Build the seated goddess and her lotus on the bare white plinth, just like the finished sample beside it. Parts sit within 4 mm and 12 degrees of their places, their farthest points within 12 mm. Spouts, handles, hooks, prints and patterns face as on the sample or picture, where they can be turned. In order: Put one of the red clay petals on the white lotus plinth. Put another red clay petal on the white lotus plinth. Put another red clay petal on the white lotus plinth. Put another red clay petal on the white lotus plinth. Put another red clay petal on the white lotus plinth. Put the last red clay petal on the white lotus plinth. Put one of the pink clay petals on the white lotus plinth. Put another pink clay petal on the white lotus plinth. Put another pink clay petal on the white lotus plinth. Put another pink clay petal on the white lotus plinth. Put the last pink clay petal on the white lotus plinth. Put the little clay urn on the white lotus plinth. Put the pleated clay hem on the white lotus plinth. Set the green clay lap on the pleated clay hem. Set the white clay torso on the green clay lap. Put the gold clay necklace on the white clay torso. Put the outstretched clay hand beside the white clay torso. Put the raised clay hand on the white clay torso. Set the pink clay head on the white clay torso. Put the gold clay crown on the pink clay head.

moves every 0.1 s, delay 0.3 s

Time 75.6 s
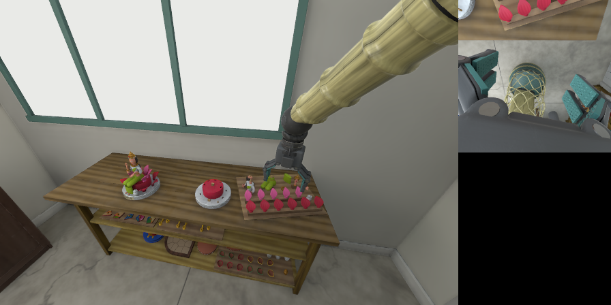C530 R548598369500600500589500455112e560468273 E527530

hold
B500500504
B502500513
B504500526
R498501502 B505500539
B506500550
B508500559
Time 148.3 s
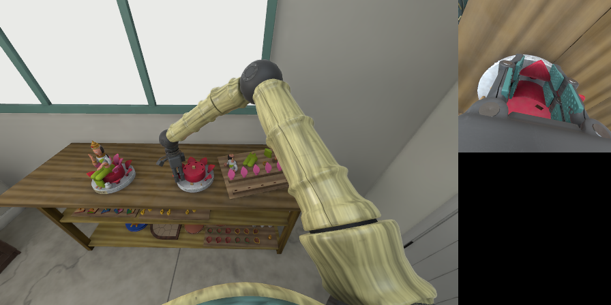C538 R431661410500600499459501591045e521534373 E481538

hold
hold
hold
R500500500
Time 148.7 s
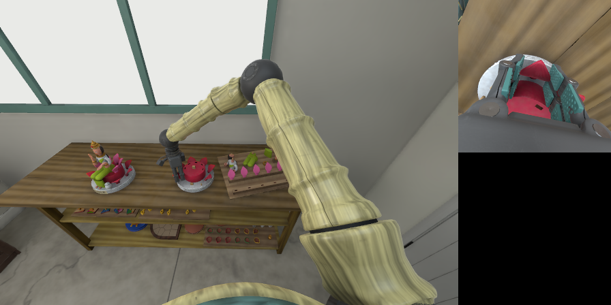C538 R431661410500600499459501591045e522533373 E481538

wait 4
R500500500500500500511
hold
hold
hold
R500493500
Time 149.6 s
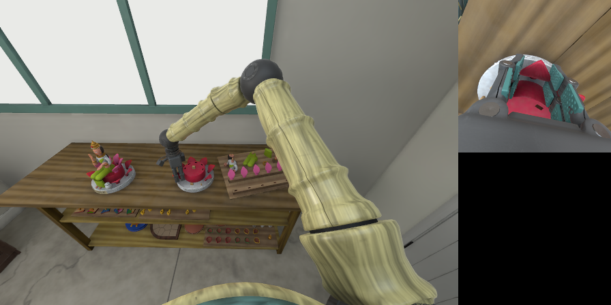C538 R431661410500600499459501591053e522533372 E481538

R500482500
R507470501500496500495
R519464502500489500500
R534468504499481500500e544485501
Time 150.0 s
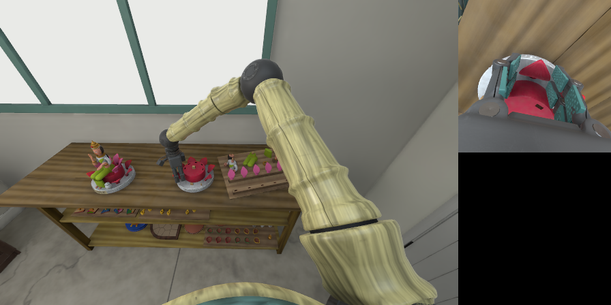C538 R431659410500600499459501591056e523531372 E481538

R547479506499474501500e556493504
R555491508499469501500e560500505
R556497508499468501500e559506504
R556500507499468500500e558509502
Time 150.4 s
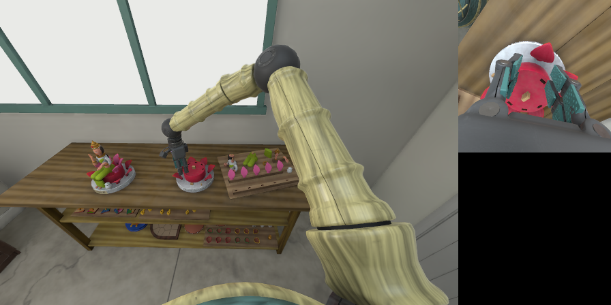C538 R439646411500600499445501584051e534525371 E481538

R556502507499467500500e556511500
R556502507498468500500e555512498
R555503507498469500500
R550503507499471500500
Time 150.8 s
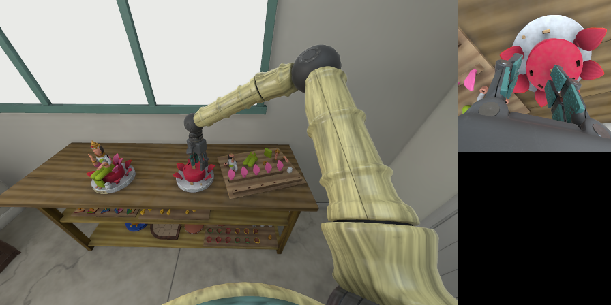C538 R466644414499600498410500544051e566527372 E481538

R544502505499474500500
R536502504499479500500e533510494
R527504504499484500500e524510496
R518505502500489499500e514507498
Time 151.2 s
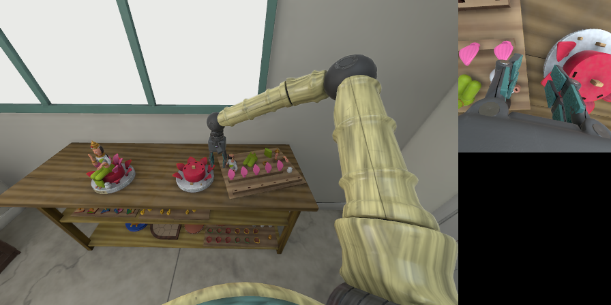C538 R489645418500600496400500499051e586532370 E481538

R510505501500493499500e507504499
R505503500
R502501500500499500500
hold
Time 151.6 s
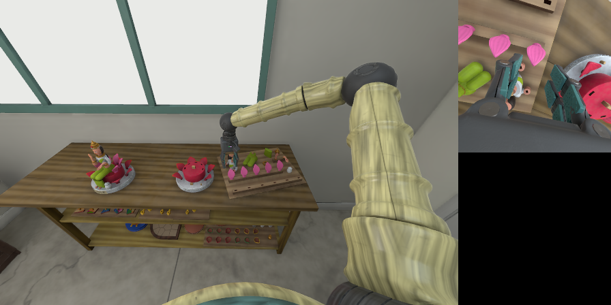C538 R499646419501600495402500479051e593535368 E481538

hold
hold
hold
hold
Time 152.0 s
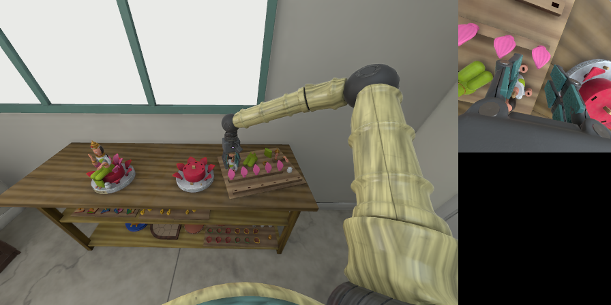C538 R501647419501600495403500476051e594535368 E481538

R499499500
R498499500
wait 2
R500500499
R500501499
R499508496
R498517493
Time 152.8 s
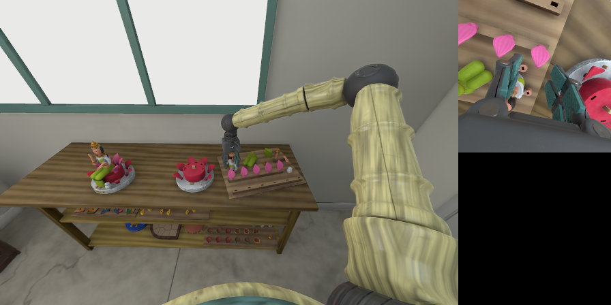C538 R501647420501600495403500476051e594535369 E481538

R498522494
R498521497
R499517498
R500512499e501509503
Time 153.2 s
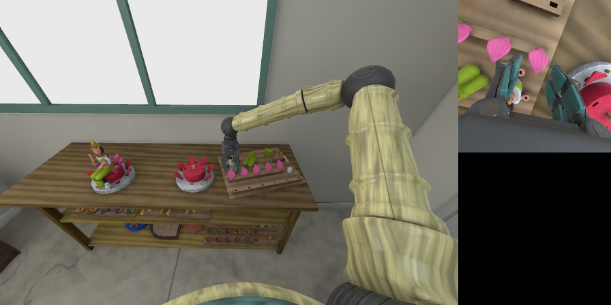C538 R500652418501600495403500476051e593536369 E481538

R500505500e501506502
R500501500
hold
R499500499500500500476
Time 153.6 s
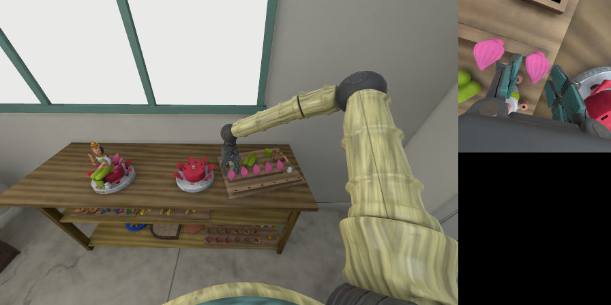C538 R500659417501600495403500476051e592540371 E481538

hold
R500500500
hold
hold
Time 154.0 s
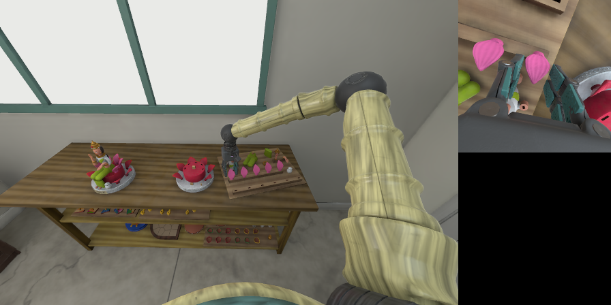C538 R500659417501600495403500476039e592540371 E481538

hold
R500498500
R500496500
R500493500
R500491500
R500490500
